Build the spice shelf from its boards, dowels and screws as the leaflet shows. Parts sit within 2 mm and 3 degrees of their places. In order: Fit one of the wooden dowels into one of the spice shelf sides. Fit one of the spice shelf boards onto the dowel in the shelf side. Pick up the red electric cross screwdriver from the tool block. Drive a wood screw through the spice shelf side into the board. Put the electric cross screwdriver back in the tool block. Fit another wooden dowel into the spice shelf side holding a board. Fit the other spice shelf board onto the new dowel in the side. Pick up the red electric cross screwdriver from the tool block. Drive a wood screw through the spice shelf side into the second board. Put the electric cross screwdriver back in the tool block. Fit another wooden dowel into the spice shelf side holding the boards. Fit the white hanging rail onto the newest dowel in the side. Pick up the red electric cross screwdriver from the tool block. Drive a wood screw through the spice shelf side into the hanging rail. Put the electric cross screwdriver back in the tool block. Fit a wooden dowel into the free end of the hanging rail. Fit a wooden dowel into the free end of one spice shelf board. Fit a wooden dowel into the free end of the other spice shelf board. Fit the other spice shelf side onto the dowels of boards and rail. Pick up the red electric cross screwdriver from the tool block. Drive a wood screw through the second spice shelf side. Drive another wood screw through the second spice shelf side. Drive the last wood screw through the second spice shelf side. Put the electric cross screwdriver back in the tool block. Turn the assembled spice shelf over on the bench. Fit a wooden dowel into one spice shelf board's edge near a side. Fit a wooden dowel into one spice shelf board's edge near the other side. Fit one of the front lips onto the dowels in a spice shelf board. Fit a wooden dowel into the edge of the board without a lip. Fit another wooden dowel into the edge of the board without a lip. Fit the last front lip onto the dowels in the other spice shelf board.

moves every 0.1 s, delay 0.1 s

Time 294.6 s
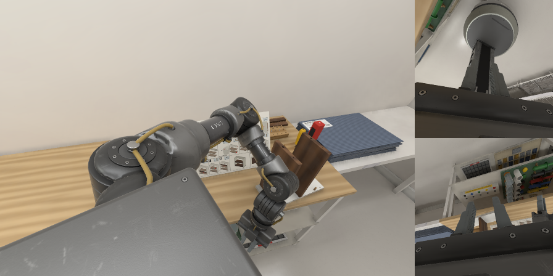C542 R600642254493591541401500483032e625573165 L532678301476594475573500432022e526581362 E561542

B499501585
B499501585
B499501586
B499501587
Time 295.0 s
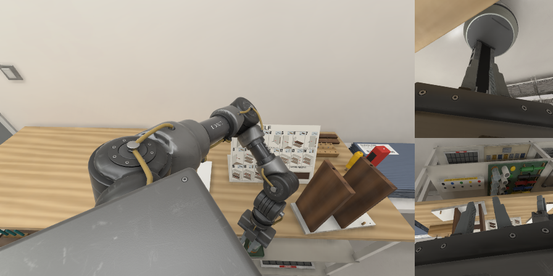C542 R600642254493591541401500483032e625573165 L532678301476594475573500432022e527581362 E561542

B499502587
B499502588
B499502586
B499502586
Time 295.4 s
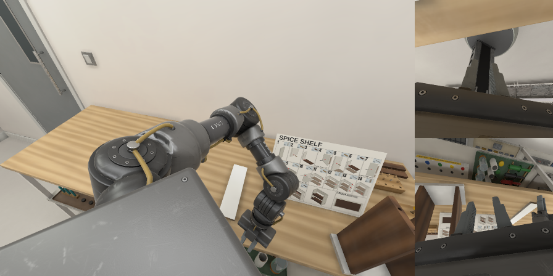C542 R600642254493591541401500483032e627573169 L532678301476594475573500432022e522581363 E561542

B499502584
B498502583
B498502582
B498502580
